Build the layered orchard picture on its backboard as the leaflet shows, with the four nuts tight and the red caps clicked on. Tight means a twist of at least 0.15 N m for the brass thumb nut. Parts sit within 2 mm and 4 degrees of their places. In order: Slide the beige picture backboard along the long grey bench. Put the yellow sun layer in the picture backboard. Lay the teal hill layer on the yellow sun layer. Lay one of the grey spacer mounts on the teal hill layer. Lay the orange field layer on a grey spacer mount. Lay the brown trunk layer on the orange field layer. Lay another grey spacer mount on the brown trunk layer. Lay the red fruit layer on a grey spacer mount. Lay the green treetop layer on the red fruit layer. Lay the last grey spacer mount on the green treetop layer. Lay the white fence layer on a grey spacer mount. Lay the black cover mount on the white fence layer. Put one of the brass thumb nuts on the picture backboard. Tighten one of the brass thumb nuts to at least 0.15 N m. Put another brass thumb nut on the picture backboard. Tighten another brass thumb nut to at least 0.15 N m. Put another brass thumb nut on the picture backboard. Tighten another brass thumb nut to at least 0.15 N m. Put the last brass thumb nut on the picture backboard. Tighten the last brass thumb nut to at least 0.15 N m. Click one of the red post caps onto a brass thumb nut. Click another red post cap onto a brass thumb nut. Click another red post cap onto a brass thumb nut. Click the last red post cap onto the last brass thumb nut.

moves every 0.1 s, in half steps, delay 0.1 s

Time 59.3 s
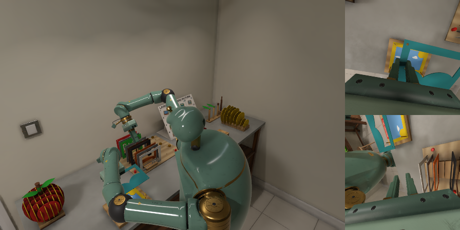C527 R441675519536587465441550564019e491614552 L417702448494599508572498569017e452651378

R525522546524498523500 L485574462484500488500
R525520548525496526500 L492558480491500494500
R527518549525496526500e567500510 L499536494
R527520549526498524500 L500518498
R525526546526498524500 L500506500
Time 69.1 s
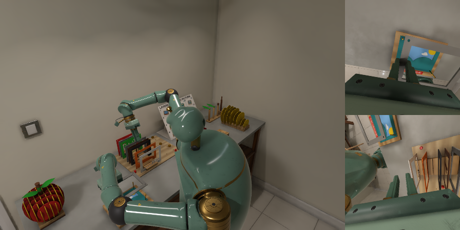C527 R441677525529592472437540567019e493614553 L417709442498600503572499569017e452653376

R519520553525498526500 L497538493498500500500
R522520552525498526500 L500518498
R522522552525498526500
R518538549524498523500 L502500500
R514554540519498518500
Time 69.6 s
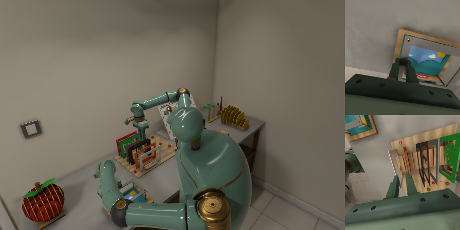C527 R446683539505600495430507571019e511614556 L417716441499600500572500570017e452658377

R508550522510500510500
R505534507505500503500
R502518498
hold
R500500500
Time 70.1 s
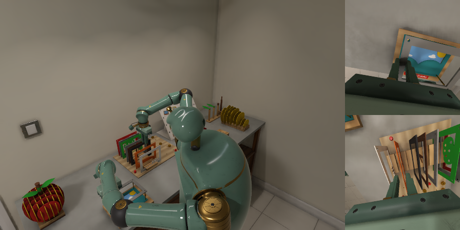C527 R447693543498600502429498570019e515616557 L417716441499600500572500570017e452658377

hold
hold
hold
R502516498500500500496 L500504498
R502534498 L500510498
R500540500 L500512500
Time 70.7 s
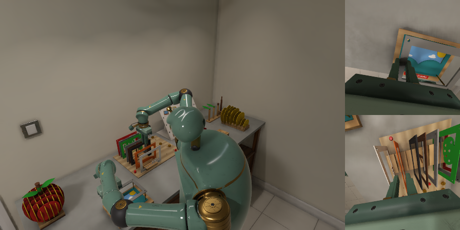C527 R447696543499600502429498570015e514617557 L417717441499600500572500570017e453659377

R500540502 L500510500
R502534500 L502508500
R502526500 L502508498
R500516500 L502508498
L500508500
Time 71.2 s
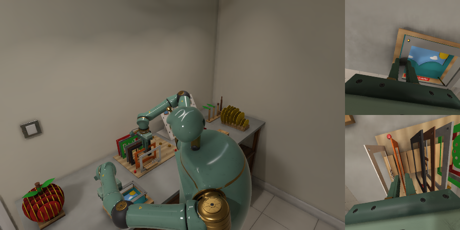C527 R447705544499600502429498570015e512620558 L417719441499600500572500570017e453660378

L500504500
hold
R502500498500500502486
hold
R500498500
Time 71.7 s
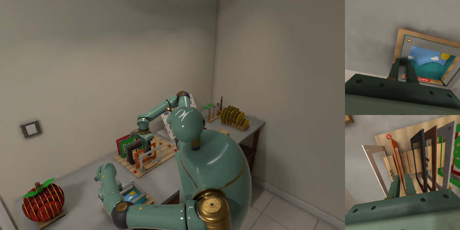C527 R447706544498600502429497570006e512620559 L417721441499600500572500570017e453661378

hold
hold
hold
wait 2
R500480498 L502514500
R502456498 L502526500
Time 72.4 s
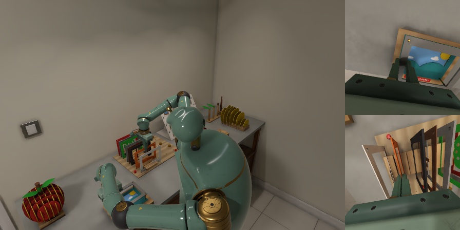C527 R447704543498600502429497570000e512620558 L417722441500600500572500570017e453661378

R502436498 L500530498
R502424498 L500530498
R502410498e521470486 L500528500
R502400498e522468484 L502524500500500500511
R503396496e519462479 L502512500
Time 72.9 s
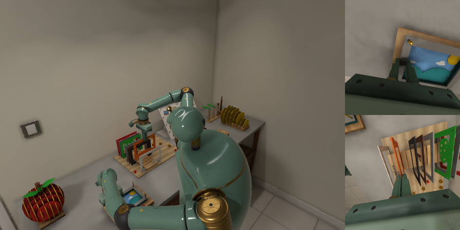C527 R448682543497600502429497570000e519611554 L417730441500600500572500570025e454666379

R503398495498500498500e509462477 L502504500
R499420477492500490500
R494448460485500483500 L500496500
R491480447478502477500 L500474500
R490502441475502474500 L500448500502500500500
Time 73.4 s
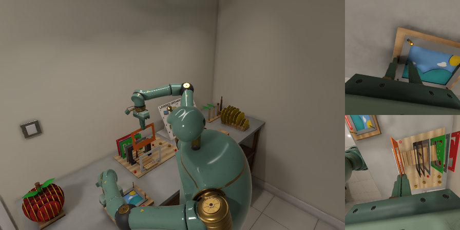C527 R447664537506600494429508570000e516604550 L417730441500600500572500570028e455666379

R490512439475502472500 L502422502
R488512438475502472500 L507406508504500503500
R488512438475502474500 L517406526512500511500
R488512438475504474500 L528412543521500517500
R490512439475504474500 L534416550525500517500
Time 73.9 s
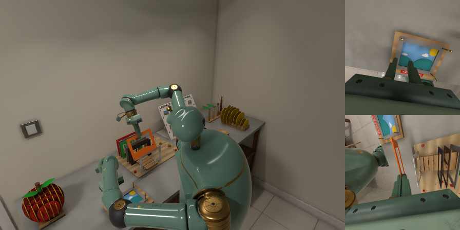C527 R443667518534589470439545565000e495607550 L420705446491599510572499570028e452653373

R488510438473504474500 L536416554525500517500
R486510440473504474500 L535416556526500520500
R488510440475502474500 L535416556526500520500e499478496
R488508440475502474500 L536416554527500518500e501480506
R488506442475504474500 L532422550525500517500
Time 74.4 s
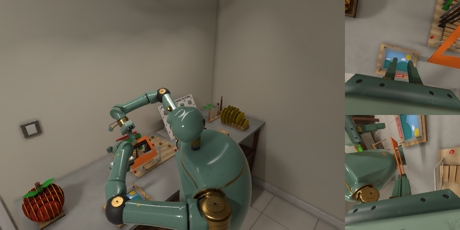C527 R440670503552571452453571553000e481610546 L429684460475592531572496569028e451646372

R490506451480504479500 L525440538518500514500
R491506463485504485500 L517464524512500509500
R494504478490502490500 L508482512
R498502489 L503492505
L502496500502500500500
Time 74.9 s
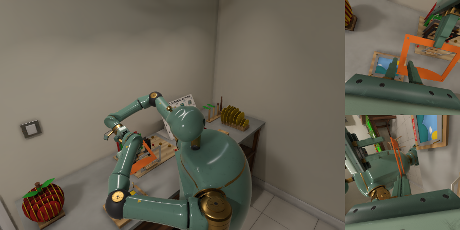C527 R438671493561554442467584543000e470614541 L433673468467585542572494569028e452642373

hold
hold
hold
L502500500
hold
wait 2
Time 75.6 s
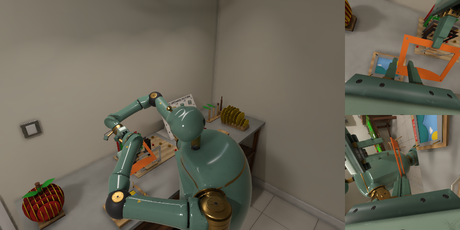C527 R438671493561554441467584543000e470614541 L434672468467584543572494569028e452642373

L495512505
L492522511
L491524512500500502500
L491522512
L494518511
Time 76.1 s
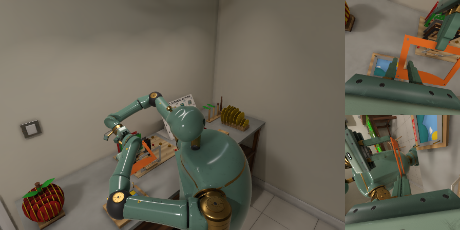C527 R438671493561554441467584543000e470614541 L431678470466584542572494569028e452645376

L496516507
hold
hold
hold
L500498500500500500472
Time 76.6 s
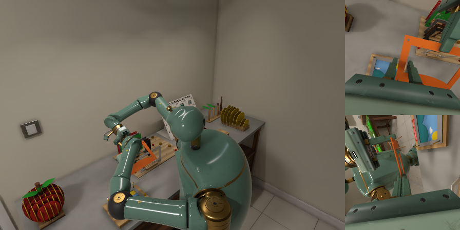C527 R438671493561554441467584543000e470614541 L431680471466584543572494569028e452647377

hold
hold
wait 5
R502498500500500500518
hold
hold
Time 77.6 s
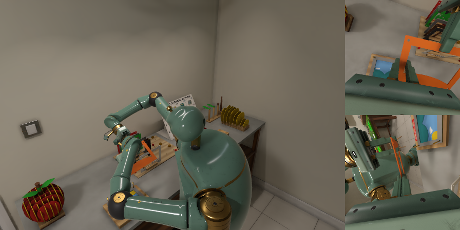C527 R438671493561554441467584543009e470614541 L431680471466584543572494569017e452647377

R500500498
R492492507
R479478522
R473478543503500505500 L496508489496500497500
R475488562512498513500 L488524471488500491500
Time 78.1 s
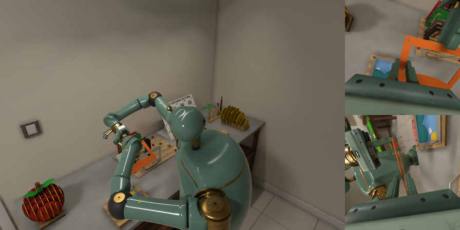C527 R435668496560554441466584543019e469614540 L431680471467584542572494569017e452647376

R483502572518498520500 L481540455481500486500
R495514571523498525500 L475550444475500481500
R504522570525498526500 L471554435472500478500
R506524571525496526500 L471554433472500478500
R504524570525496528500 L471556435472500480500
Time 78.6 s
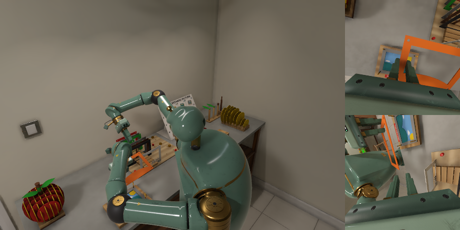C527 R432670514549573452452568555019e475612544 L425691459480594526572497569017e451648374

R504524568525498528500 L471556435472500480500
R504522570527498526500 L475562442475500481500
R504522570527496526500 L481572455481500486500
R504522570525496526500 L488568471488500491500
R504520570525498526500 L495546487
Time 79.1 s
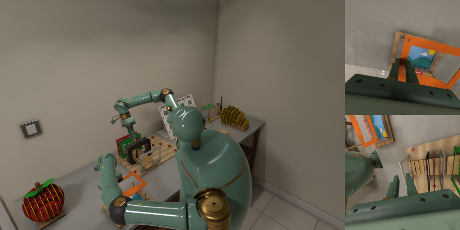C527 R433677535527593475435536567019e491614552 L417711442499600502572499570017e452656377

R504520570525498528500 L501526496498500502500
R504520570525498528500 L502512498
R503530566526498524500 L502502500500500500500
R502548558522498521500
R500554539515498515500
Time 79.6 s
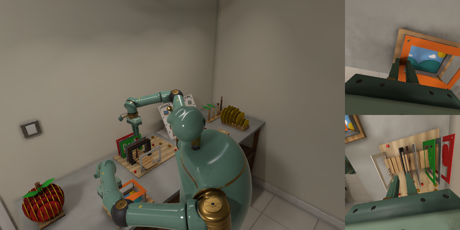C527 R433685554503600497429504571019e504618557 L417716441499600500572500570017e453658378

R501544516
R501528504
R502512500502500500500
R502504498
hold
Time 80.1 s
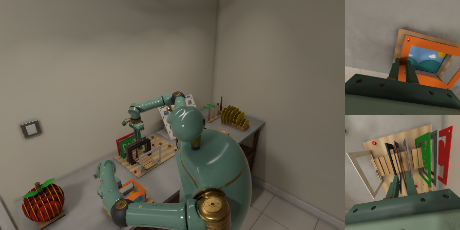C527 R433694558498600502429497570019e504621558 L417716441500600500572500570017e453658378

L500500500
hold
hold
hold
R500516500500500500494 L500504500
R500532500 L500510500
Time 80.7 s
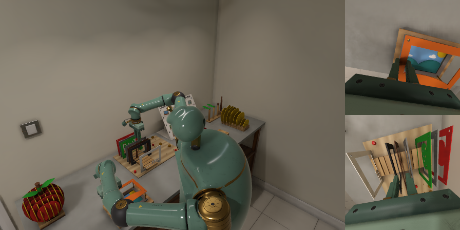C527 R433694558498600502429497570019e504621558 L417716441499600500572500570017e453658378

R500540500500502500500 L500512500
R502538498 L500510498
R502534498 L500510498
R500526500 L500508498
R500516500 L500508498
